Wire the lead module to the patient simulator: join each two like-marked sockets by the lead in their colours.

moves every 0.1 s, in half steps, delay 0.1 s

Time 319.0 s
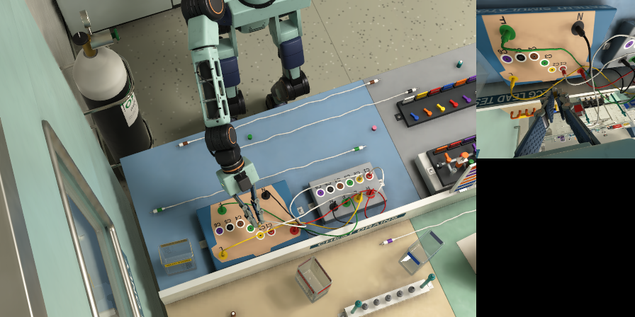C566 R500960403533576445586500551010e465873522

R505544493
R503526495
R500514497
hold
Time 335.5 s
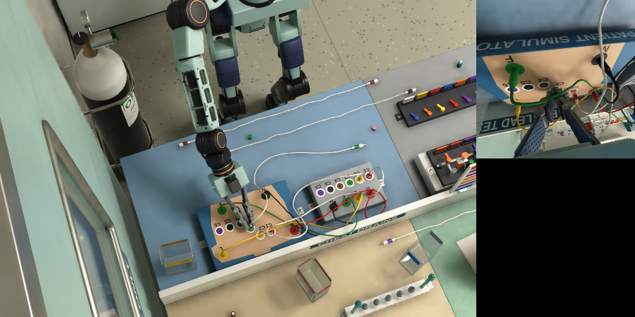C566 R493975408535573441586500551010e454881524

R501492502
R501490502
hold
hold
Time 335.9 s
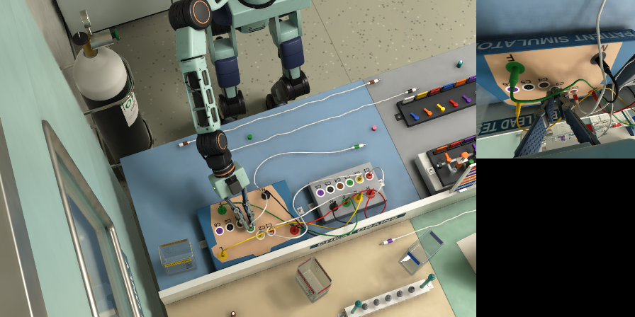C566 R494975408534575443586499551010e456880524

R501492502499500498510
R501492502499500498509
hold
R497500500
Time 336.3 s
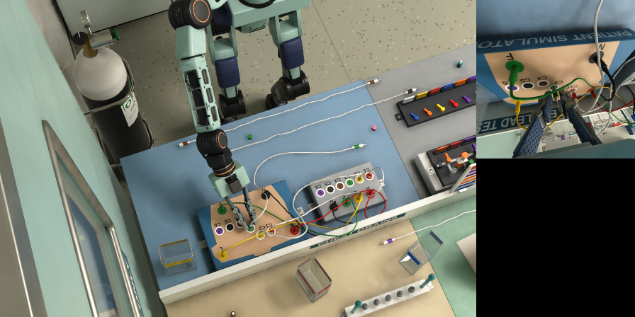C566 R494973408535574443586499551019e456879524

hold
hold
hold
R500496503
R498488507
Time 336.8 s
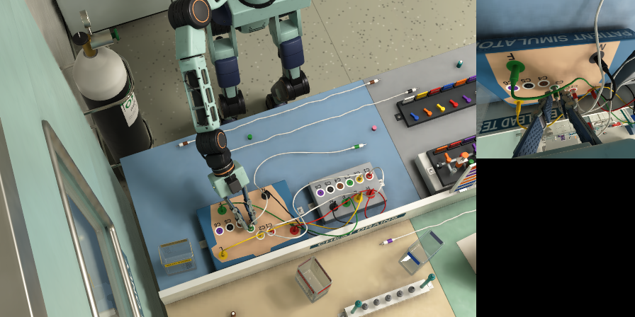C566 R493974408535575443586499551019e455879524

R492476512503502500500
R490468519507506499509
R492456525512510495500
R496446529516512492500
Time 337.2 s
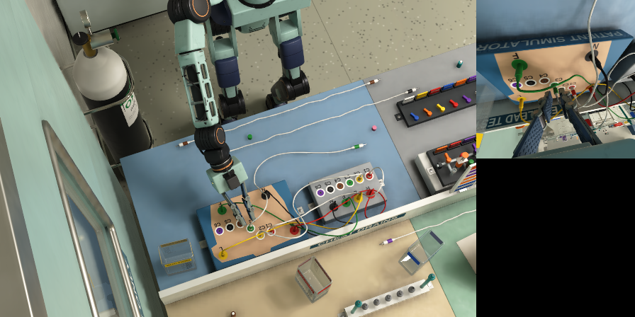C566 R492969410534576444587498549019e456874527

R503440529521516491500
R514438527525520490500
R530442527528522490500
R540448529528522490500
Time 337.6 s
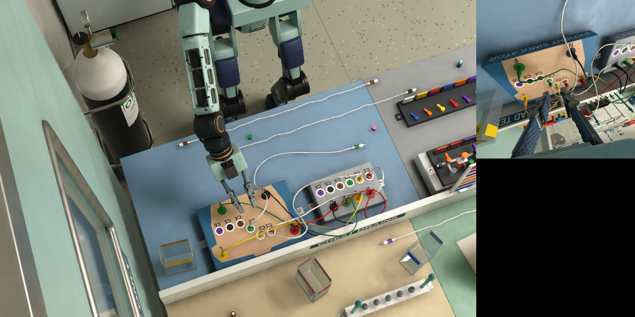C566 R493956417533581452592485537028e461863530

R548462533528522490500
R554472534527522488500
R558486535527522488500
R563494539528522490500e534486498
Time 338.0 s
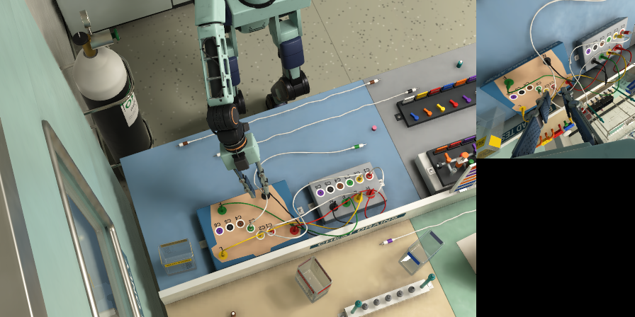C566 R504947425533588465595470514028e474853531

R568500542528522490500
R568502542527522488500
R568500542527522488500
R566500542527522488500
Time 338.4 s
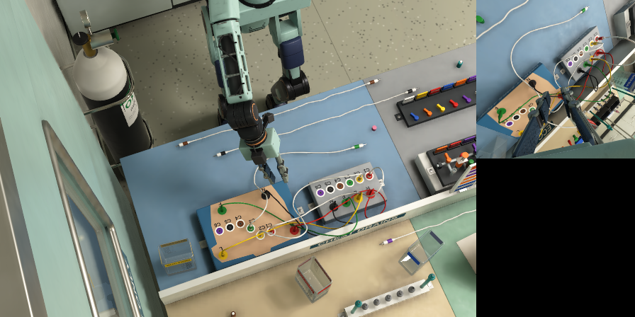C566 R519947434535591478592462490028e481851531

R568500542527522488500
R568500542527522488500
R568500542527522488500
R567500541527522488500
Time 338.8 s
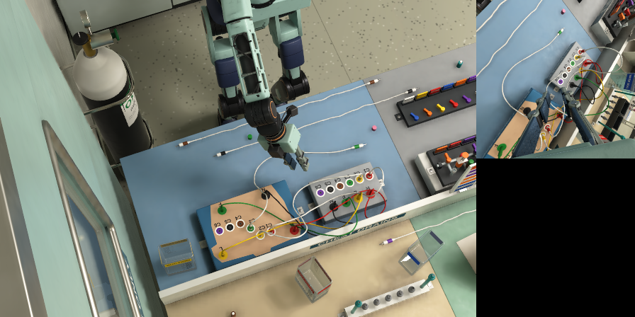C566 R534947444540591490585459467028e487850530

R568500542527522488500
R566500542527522488500
R566500542527522488500
R567500541527522488500
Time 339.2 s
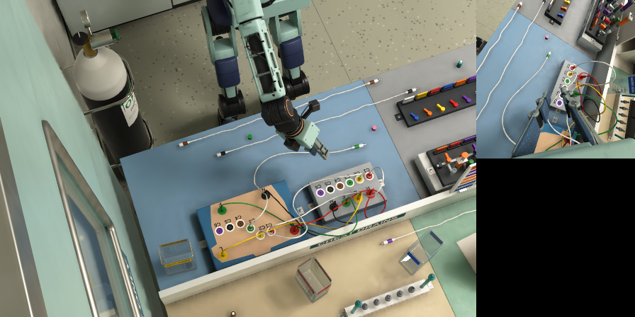C566 R549946453547588501574462444028e492850529

R567502541527522488500
R567504541527522488500e506508492
R562512537527522488500
R554522534527522488500
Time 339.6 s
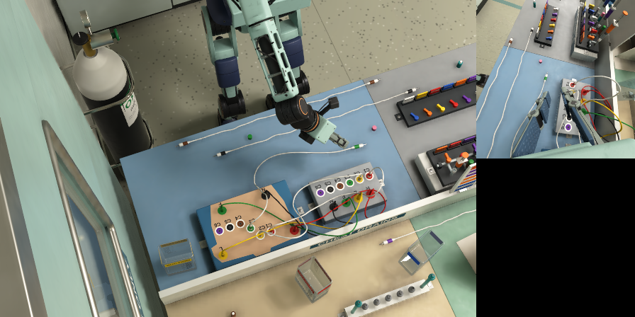C566 R563947462555583510560470426028e494851528

R548534530528522487500
R543548527528522487500
R534560519525522487500
R528566516524522488500
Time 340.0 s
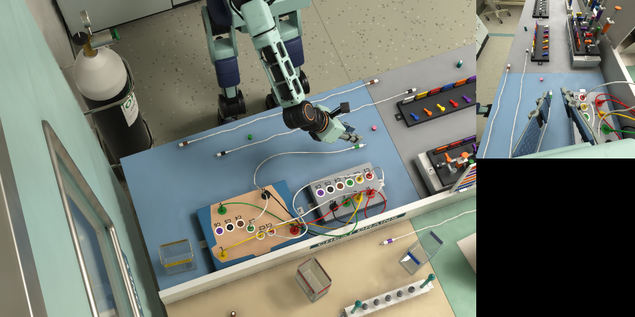C566 R572954468563576517546481413028e495855524

R521568513524520491500
R516564510521518491500
R511554507516514492500
R504544505512510495500
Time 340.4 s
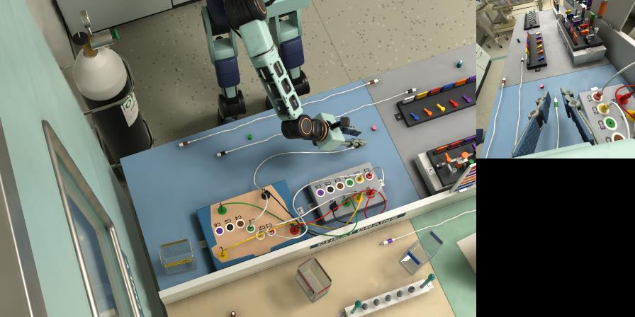C566 R578969471571568519531495405028e493866517

R501530502506508498500
R500518500
hold
R500500500500500500500
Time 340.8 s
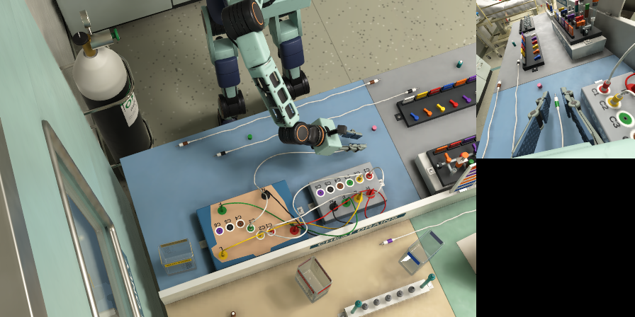C566 R578976471574564519525499403028e491872514

hold
R500500500
R500502500500500500490
R498510501
R497518503
R494530505
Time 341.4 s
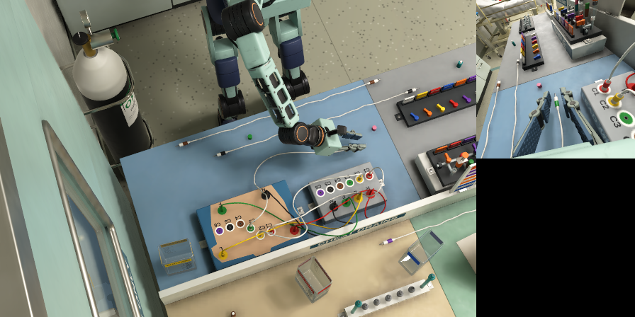C566 R578977472574564519525500403020e491873514

R492538506
R495536504
R498532504
R500522503
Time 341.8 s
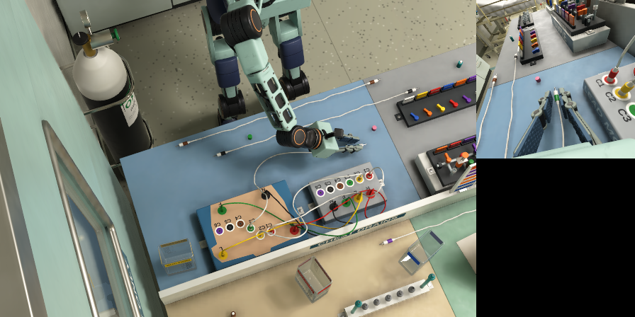C566 R577984473574564519525500403018e490877512

R500516500
hold
R500508500501500502482
hold
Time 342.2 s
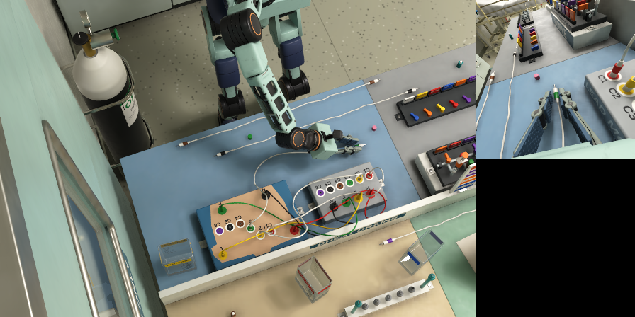C566 R577987473574564519525500403018e490880511

R500508497
hold
hold
hold
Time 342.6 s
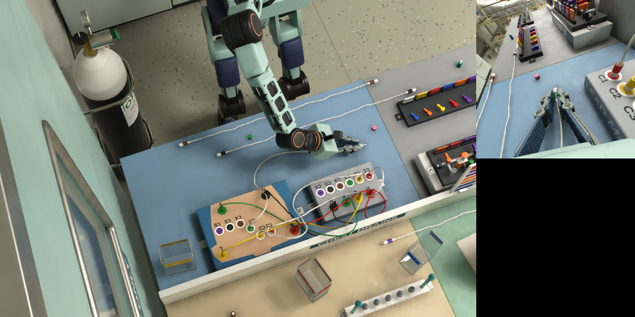C566 R577987473574564520525500403010e490880511

R499502498
R497496500498500501500
R496480498497498503500
R495458497493496504500
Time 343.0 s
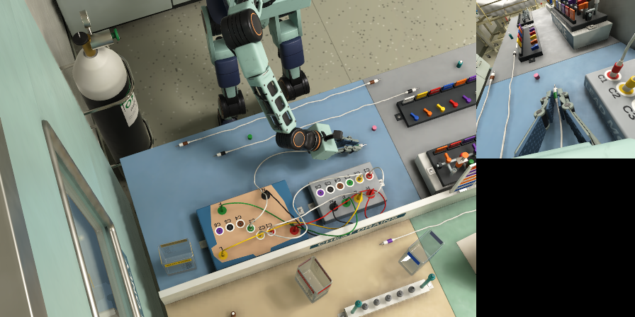C566 R577986473574564519526500403010e490879511

R498438494489490506500
R501422489486486509500
R508410481480482511500e527436532
R514402476475480513500e532436536
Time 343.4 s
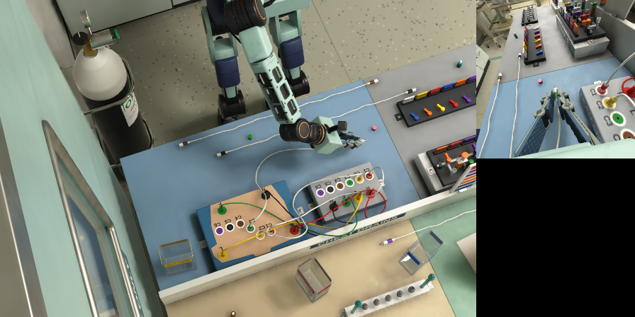C566 R576972471569570519533492406010e493868516

R518398472473478514500
R520396471473476514500
R521396469473478514500
R520396468474478516500
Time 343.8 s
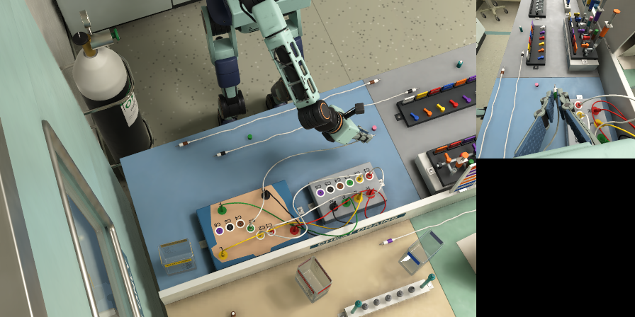C566 R580949465558580514550478416010e501855524

R523396468474478516500
R523398468473478514500
R521400469473478514500
R521398469473478514500
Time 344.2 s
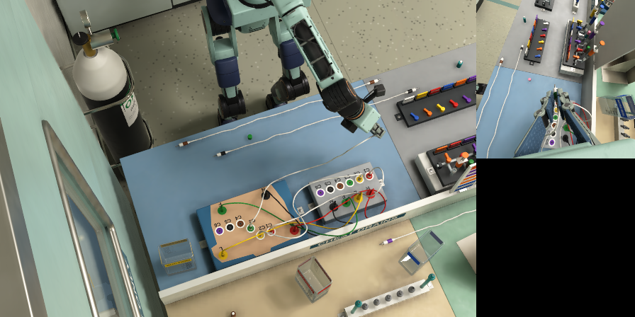C566 R586923457545589504568469434010e513848531

R521398469473478514500
R520400468473478514500
R516418466475478513500
R510442465475478513500
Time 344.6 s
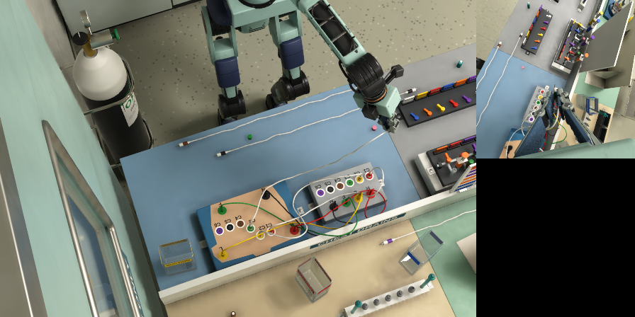C566 R590904451536593494580465451010e520849531

R499476464473476514500
R489510462471476516500
R476548458472478513500
R467576457472478513500
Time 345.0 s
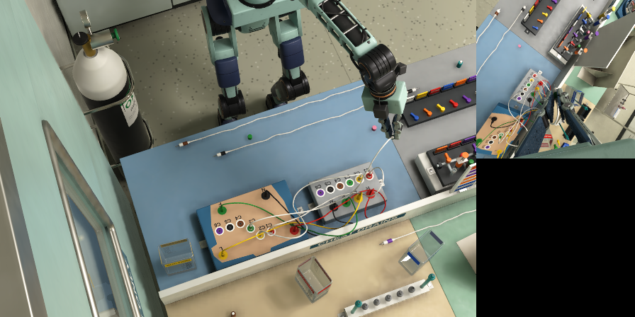C566 R589901443528594480591467474010e525851531

R462590456473478514500
R461594459473478514500e474490503
R462596466473478514500e473488504
R462592479473478514500e479486509
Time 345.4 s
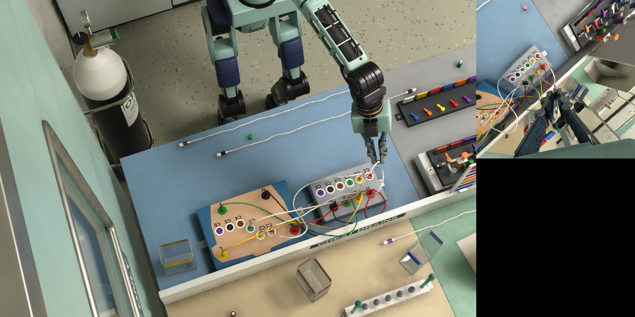C566 R581921434523591466596474496010e520848533

R464586501471478516500
R468580524473478514500
R470572548473478514500
R474570563475480513500
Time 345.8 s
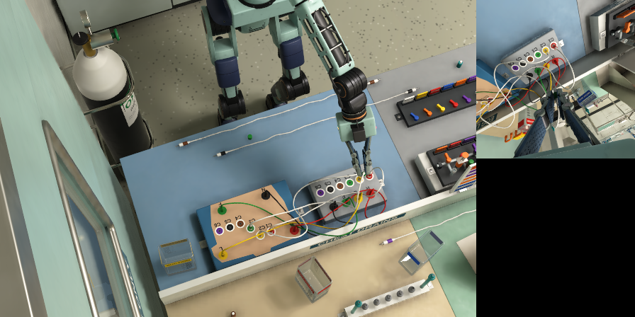C566 R572941437521583449597488519010e518841539

R480570561479482512500
R487574550485484510500
R491576530489490509500
R496570514492494506500
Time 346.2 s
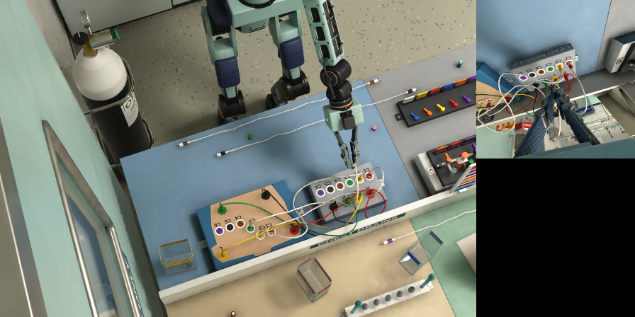C566 R569957448521577441595498531010e532840547

R500554500
R498544491
R501528492
R502514493
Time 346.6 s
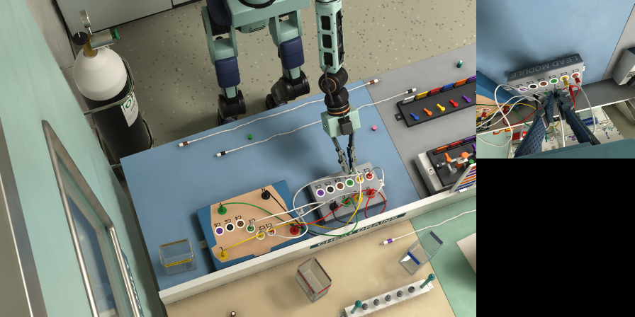C566 R569967447521577439595500533010e541846545

R504508492
R503508487
R504506486
R504504492
